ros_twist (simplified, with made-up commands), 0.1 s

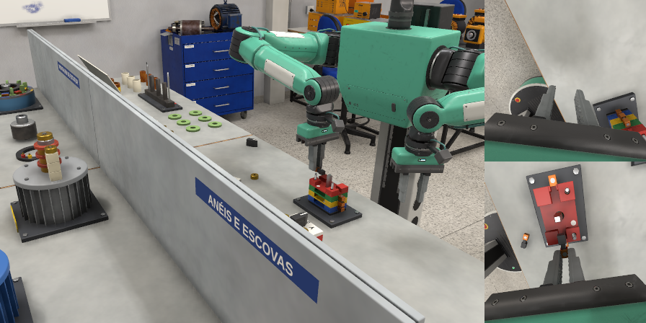R 539 87 113, 0 0 -100, 98 -18 0, 11. L 489 345 102, 1 0 -100, 75 -66 0, 32. Base. Camera 1447 793 622, -61 -68 -40, -74 67 1

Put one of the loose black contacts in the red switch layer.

right_twist: {linear: {x: 0.002, y: 0.000, z: -0.068}, angular: {x: 0.00, y: 0.00, z: 0.00}}
right_gripper: {position: 0.000}
left_twist: {linear: {x: 0.000, y: 0.000, z: 0.000}, angular: {x: 0.00, y: 0.00, z: 0.00}}
left_gripper: {position: 0.032}
cmd_vel: {linear: {x: 0.000, y: 0.000}, angular: {z: 0.00}}
